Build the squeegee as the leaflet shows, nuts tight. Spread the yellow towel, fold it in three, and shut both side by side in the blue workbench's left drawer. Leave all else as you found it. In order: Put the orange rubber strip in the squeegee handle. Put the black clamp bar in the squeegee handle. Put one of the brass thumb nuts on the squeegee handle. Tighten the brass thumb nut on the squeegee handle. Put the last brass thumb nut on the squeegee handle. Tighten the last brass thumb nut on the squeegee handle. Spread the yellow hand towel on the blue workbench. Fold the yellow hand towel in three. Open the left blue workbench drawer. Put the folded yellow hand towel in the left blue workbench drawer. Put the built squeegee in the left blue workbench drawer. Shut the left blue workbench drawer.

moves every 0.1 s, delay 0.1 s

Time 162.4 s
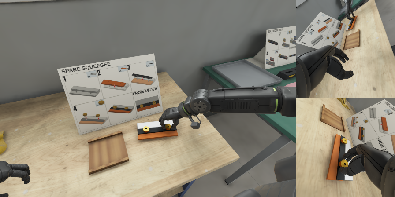C543 R520625333500600500404500527019t512524604i520555605m505557605r492535548l482535543e604553297 L409602268500600500443500418034t512484604i520438605m505438605r492466556l482467550e377560178 E480543

R501499499500533500500t504518494m499489496r500501499
R501499500500536501500
R500499499501542501500
R500498499501548501500
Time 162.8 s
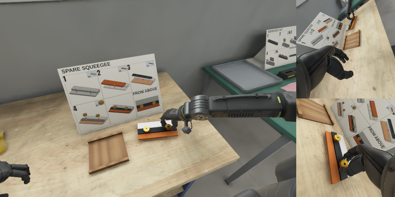C543 R520625333500600500422500563019t513524604i520555605m505557605r492536547l482535543e605554295 L409602268500600500443500418034t512484604i520438605m505438605r492466556l482467550e377560178 E480543

R500498499501555501500e481507521
R501498500501561500500e468505532
R501498500502558500500e462501536
R499499499501550500500e455483540
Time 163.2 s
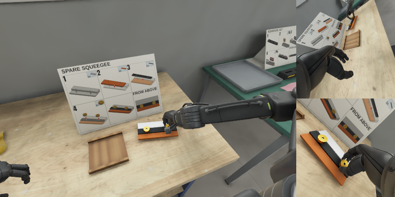C543 R520625333500600500473500596019t514524604i520555605m505556605r492536547l482535543e600557301 L409602268500600500443500418034t512484604i520438605m505438605r492466556l482467550e377560178 E480543

R500498499501541500500t500518494e444456539
R501498499501538499500e435440537
R503499500500546498500e420434533
R503499500499552498500e417443524
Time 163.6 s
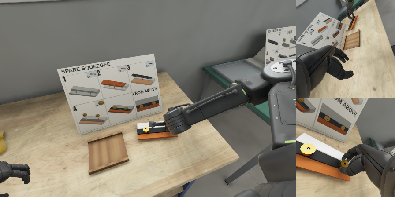C543 R519625332498600501521500598019t513524604i520555605m504556605r492536547l482535543e584548313 L409602268500600500443500418034t512484604i520438605m505438605r492466556l482467550e377560178 E480543

R502499500499543498500
Re463481506
hold
R503499499
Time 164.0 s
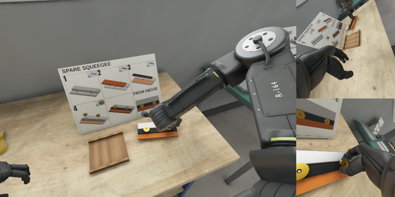C543 R520625333499600500559500580019t512524604i520555605m504556605r492536547l482535543e565534319 L410602268500600500443500418034t512484604i520438605m505438605r492466556l482467550e378560178 E480543

hold
hold
Rt502517495m500491497
R502499500500499500500t501508498i499496499m500495499
R502499500500497500500t500499500i500501500m500500501
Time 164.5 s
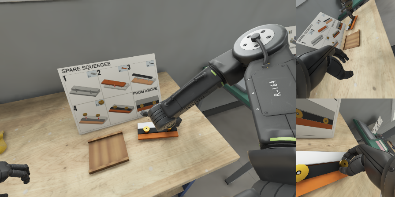C543 R520625333500600500561500580019t513524604i520555605m505556605r492536547l482535543e563533319 L409602268500600500443500418034t512484604i520438605m505438605r492466556l482467550e377560178 E480543

R502497499500490500500m500501500
R501495499500480500500t500499500i500502500m500502500
R501492499500463500500t500499500i500502500m500503499
R501490499500448500500t500498500i500503500m500504500e553502481
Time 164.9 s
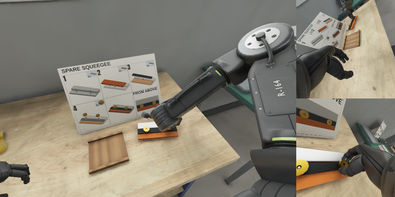C543 R520624333500600500549500587023t513521605i520556605m505558606r492536547l482535543e565532318 L409602268500600500443500418034t512484604i520438605m505438605r492466556l482467550e377560178 E480543

R502491499500438500500t499495499i500505500m500504500r500498502l500499502e572515472
R502493499500433501500r500498505l500499504e582527462
R503496499501432501500t500497500i500503500m501502500r500498505l501498504e576530457
R502497499501432501500i500502500r500500503l500500502e564528457
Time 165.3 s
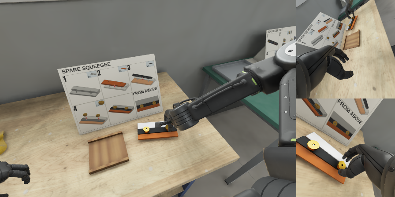C543 R520622333501600498493502600031t513517604i520561605m505562605r492534549l482534545e584535311 L409602268500600500443500418034t512484604i520438605m505438605r492466556l482467550e377560178 E480543

R501498499501436501500r500500502l501499502
R500498500501441502500r500500502
R500498501501445503500l501499502
R500498502501449503500r500500502e506507495
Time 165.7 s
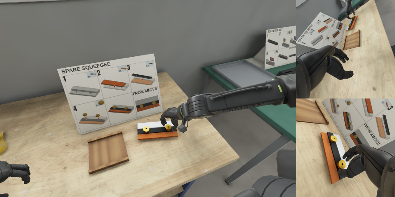C543 R520622332503600498423503563034t513516605i520563605m505563605r492534553l482532548e600542300 L409602268500600500443500418034t512484604i520438605m505438605r492466556l482467550e377560178 E480543

R500497503501452503500l500500501e502514500
R499497502501449502500r500500502e499522505
R499497501500443502500r500500501e492525512
R499498499499436502500l500501501
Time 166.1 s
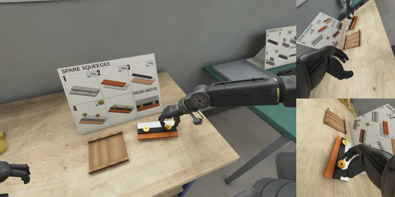C543 R521622333503600500401503512034t513516605i520563605m505563605r492534555l482532549e602545299 L409602268500600500443500418034t512484604i520438605m505438605r492466556l482467550e377560178 E480543

R499498499499433503500
R498498499499431503500
R498498499499431502500e455502534
R498501499499431501500e449497534
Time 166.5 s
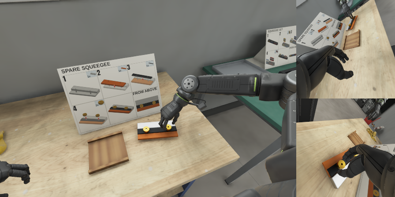C543 R520621333501600501419501441034t513516605i520563605m505563605r492534555l482533550e594551306 L409602268500600500443500418034t512484604i520438605m505438605r492466556l482467550e377560178 E480543

R499504499500431500500e444489532
R499508499500431499500e434475530
R500510499500431499500e425461525
R501507500501443498500e432460517
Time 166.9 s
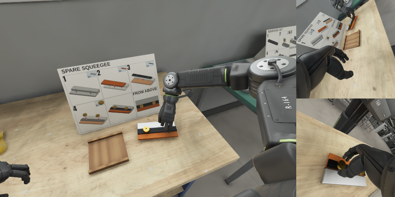C543 R519624332499600500484500401034t513516605i520563605m505563605r492534555l482533550e577549316 L409602268500600500443500418034t512484604i520438605m505438605r492466556l482467550e377560178 E480543

R503503501501464498500e454473509
hold
hold
hold
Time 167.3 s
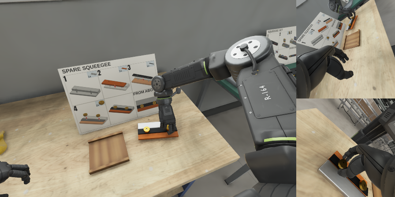C543 R520625333500600500524500403034t513516605i520563605m505563605r492534555l482533550e561539321 L410602268500600500443500418034t512484604i520438605m505438605r492466556l482467550e378560178 E480543

hold
Rt500503500i500498500m500497500
R500500500t500506500i500495500m500495500
Rm500495500
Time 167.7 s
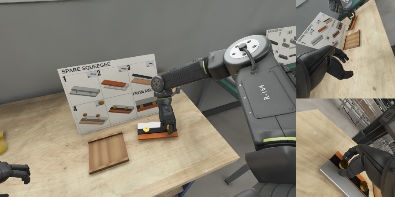C543 R520625333500600500525500403033t513516605i520562605m505562605r492534555l482533550e560539321 L409602268500600500443500418034t512484604i520438605m505438605r492466556l482467550e377560178 E480543

R500500500t500505500i500495500m500495500
Rt500505500i500495500m500495500
Rt500505500i500498500m500499500
Rt500503499m500497499
Rt500510497i499495499m500494498r500500498l500500498
Rt501516494i498492497m499490496
Rt501517494i498491497r500500497
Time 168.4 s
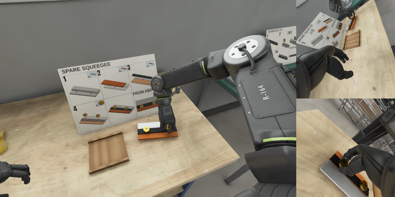C543 R520625333500600500525500403021t513524604i520557606m506557606r492534555l482533549e560539321 L409602268500600500443500418034t512484604i520438605m505438605r492466556l482467550e377560178 E480543

Rt501517495i499490498m499489496l501500498
Ri499490498r500500498
Rr500500498l501500498
Rr500500498l500500498
R500499499500501500500
R501499499500506500500r500500498l500500498
R501499498500515500500
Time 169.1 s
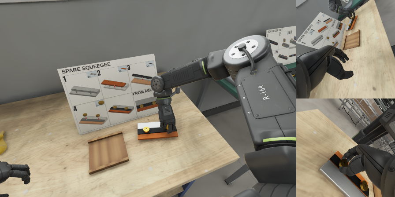C543 R520625333500600500525500403019t513524604i520556605m505556605r492533551l483533546e560539321 L409602268500600500443500418034t512484604i520438605m505438605r492466556l482467550e377560178 E480543

R501499498500534501500e529512495
R501499498499551501500t500517494r500501498l500501499e548522489
R502499499499564501500e563529481
R502499499499569501500e567532474
